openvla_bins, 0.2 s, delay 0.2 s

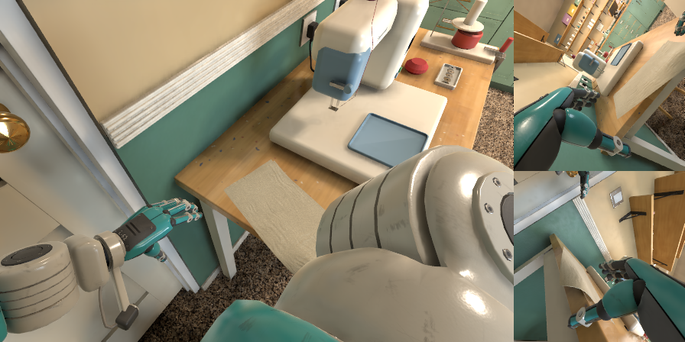R 143 211 433, -37 -10 92, -32 -92 -23, 63, tips 10 -8 81, 14 70 82, 3 70 83, -8 69 81, -18 64 70. L -110 92 377, 26 32 91, -60 79 -10, 63, tips 10 8 81, 14 -69 82, 3 -69 83, -8 -70 80, -19 -69 68. Head -55 52. Camera 1253, 0 -61 -79

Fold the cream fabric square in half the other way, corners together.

121 125 138 128 128 128 202 128 129 128 128 130 128 128 129 128 128 128 128 128 128 128 128 128 128 128 128 128 255 128 128 128 128 128 128 128 128 128 128 128 128 128 128 128 128 128
